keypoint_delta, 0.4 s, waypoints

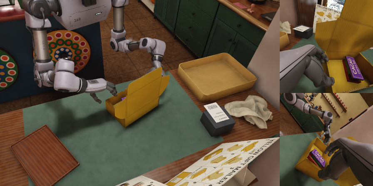R -124 741 685, 39 92 -1, 75 -31 58, 57, tips 15 11 124, 24 82 125, 5 83 126, -14 83 122, -36 83 110. L 93 801 838, -57 68 -47, -71 -12 69, 55, tips 15 -11 124, 23 -79 125, 5 -83 125, -14 -83 122, -36 -83 109. Base. Camera 888, 4 72 69, 100 -5 0

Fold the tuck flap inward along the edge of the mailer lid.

R490463485517498509507492503t500500500i500501500m500501500r500500500l500501500 L499507500494498508501503501t499500501i501489500m500501499r500500500l500500499
